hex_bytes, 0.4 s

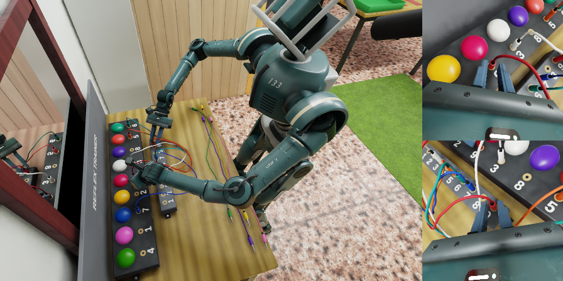R -246 862 724, -25 70 -67, -93 1 36, 21. L -296 859 533, -58 70 41, 58 0 81, 21. Base. Camera 930, 2 76 65, 100 -2 0

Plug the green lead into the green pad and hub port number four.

83B7CF52D7F5630666CFA81785D4C58026148F8CF9800800800
